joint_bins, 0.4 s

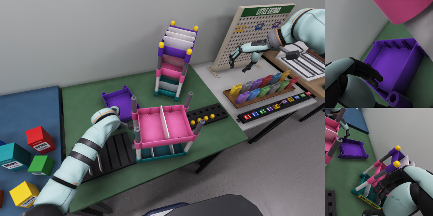R joints 70 71 -47 94 120 -79 10, 539 -239 1109, 0 0 -100, 64 77 0, 31, tips 13 18 104, 18 61 105, 3 61 105. L joints 31 36 -30 90 39 -68 53, 564 227 829, 10 -1 -99, -99 7 -10, 48, tips 13 -9 105, 18 -70 105, 3 -70 106. Torso joints 289. Base. Camera 154 175 1437, 58 -22 -79, -22 -97 11

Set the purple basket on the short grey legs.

128 128 128 128 128 128 128 98 128 128 128 128 128 128 128 128 128 125 123 124 115 117 144 123 153 128 128 128 128 128 128 128 128 128 128 128 128 128
